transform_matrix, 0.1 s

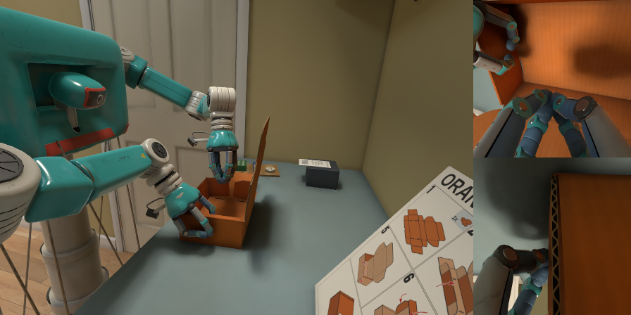R 459 -63 35, 61 2 -79, 54 72 44, 9, tips 0 -9 120, 15 0 119, 0 13 121, -11 0 122. L 470 52 122, 12 -35 -93, -65 68 -34, 0, tips 0 4 123, 7 0 126, 0 -5 124, -8 0 124. Base. Camera 605 -529 373, -16 94 -30, 98 18 2
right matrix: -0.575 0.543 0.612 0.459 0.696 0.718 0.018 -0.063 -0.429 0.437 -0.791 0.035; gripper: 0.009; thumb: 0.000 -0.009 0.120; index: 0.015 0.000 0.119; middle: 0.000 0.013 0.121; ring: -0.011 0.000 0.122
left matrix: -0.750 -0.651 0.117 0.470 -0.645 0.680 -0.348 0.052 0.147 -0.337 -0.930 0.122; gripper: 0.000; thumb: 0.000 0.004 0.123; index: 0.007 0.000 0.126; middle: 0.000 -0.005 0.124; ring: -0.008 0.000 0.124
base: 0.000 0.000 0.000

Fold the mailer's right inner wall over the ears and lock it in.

right matrix: -0.576 0.542 0.612 0.459 0.695 0.718 0.018 -0.064 -0.430 0.436 -0.790 0.035; gripper: 0.000; thumb: 0.000 0.003 0.113; index: -0.001 0.000 0.110; middle: -0.001 -0.008 0.109; ring: 0.012 0.000 0.107
left matrix: -0.741 -0.661 0.119 0.452 -0.666 0.701 -0.255 0.101 0.085 -0.269 -0.959 0.119; thumb: 0.000 -0.002 0.120; index: -0.004 0.000 0.119; middle: 0.000 0.004 0.119; ring: 0.000 0.000 0.120
